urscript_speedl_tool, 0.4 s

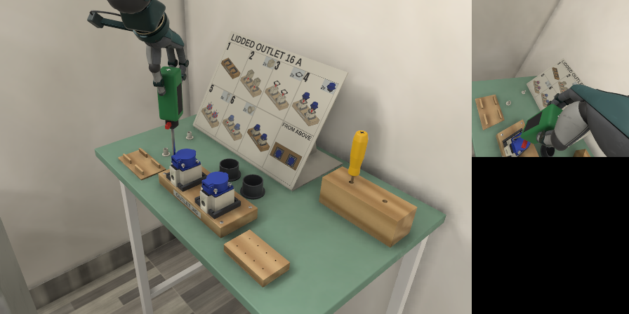R -138 338 809, -2 100 0, 44 1 90, 36, tips 13 21 124, 24 70 126, 7 74 125. Base. Camera 608, 0 54 84, 100 -1 0

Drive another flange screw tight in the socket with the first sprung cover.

speedl(in_tool([0.026, 0.000, -0.001, 0.00, -0.14, -0.24]), a=5)
rq_move(199)
set_thumb([0.000, 0.000, 0.000])
set_index([0.000, 0.000, 0.000])
set_middle([0.000, 0.000, 0.000])
set_base([0.000, 0.000, 0.000])
